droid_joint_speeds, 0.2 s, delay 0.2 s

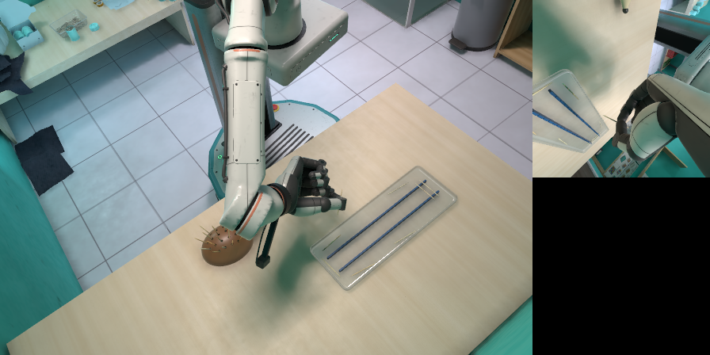R joints 51 56 67 -14 125 66, 540 -315 101, 59 71 -39, -78 37 -51, 0, tips 25 59 155, 27 74 157, 9 62 99, -14 58 88, -30 56 80. Torso joints 520. Base. Camera 821 -728 954, -44 34 -83, 73 68 -11

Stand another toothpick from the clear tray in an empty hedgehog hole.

[0.31, -0.09, 0.39, 0.58, -0.20, 0.12, 1.00, 0.000, 0.000, 0.000, 0.000, 0.000, 0.000, 0.000, 0.000, 0.000, 0.000, 0.000, 0.000, 0.000, 0.000, 0.000, 0.000, 0.000, 0.000, 0.00]
